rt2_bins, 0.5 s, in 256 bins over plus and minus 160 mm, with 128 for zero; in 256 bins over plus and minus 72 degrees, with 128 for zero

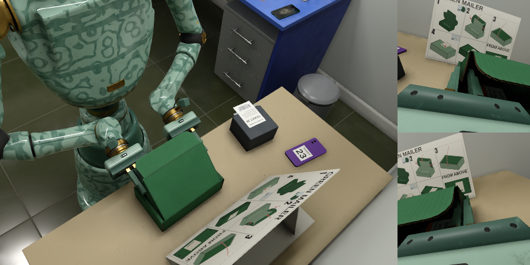R 442 -100 906, 98 -1 -19, -1 -100 -1, 2. L 438 103 903, 98 -1 -19, -1 -100 2, 19. Base. Camera 820 -301 1761, -41 42 -81, 63 77 8

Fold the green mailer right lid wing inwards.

0 128 128 128 128 128 128 254 117 128 130 128 128 128 208 128 128 128
